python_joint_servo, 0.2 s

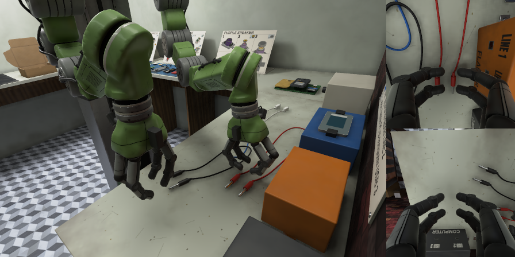R joints 12 -40 96 56 120 148 18, 423 -270 958, 0 0 -100, 0 100 0, 21, tips 18 -19 147, 18 19 147, -18 19 147, -18 -19 147. L joints -30 6 45 58 39 -124 -113, 534 -43 888, 17 -2 -99, 98 -10 17, 20, tips 18 18 130, 18 -18 131, -18 -18 131, -18 18 131. Torso joints 732. Base. Camera 695 -443 1244, -57 66 -48, 78 63 -7
right.servo_j([0.208, -0.693, 1.682, 0.977, 2.093, 2.581, 0.314])
right.gripper.move(0.021)
right.move_thumb(0.018, -0.019, 0.147)
right.move_index(0.018, 0.019, 0.147)
right.move_middle(-0.018, 0.019, 0.147)
right.move_ring(-0.018, -0.019, 0.147)
left.servo_j([-0.523, 0.108, 0.781, 1.008, 0.682, -2.161, -1.980])
left.gripper.move(0.020)
left.move_thumb(0.018, 0.018, 0.130)
left.move_index(0.018, -0.018, 0.131)
left.move_middle(-0.018, -0.018, 0.131)
left.move_ring(-0.018, 0.018, 0.131)
torso.move(0.732)
base.move(0.000, 0.000, 0.000)

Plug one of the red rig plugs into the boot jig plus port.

right.move_index(0.018, 0.019, 0.146)
right.move_middle(-0.018, 0.019, 0.146)
right.move_ring(-0.018, -0.019, 0.146)
left.servo_j([-0.549, 0.032, 0.826, 1.054, 0.696, -2.191, -1.938])
left.move_index(0.018, -0.019, 0.130)
left.move_middle(-0.018, -0.019, 0.130)
left.move_ring(-0.018, 0.018, 0.130)
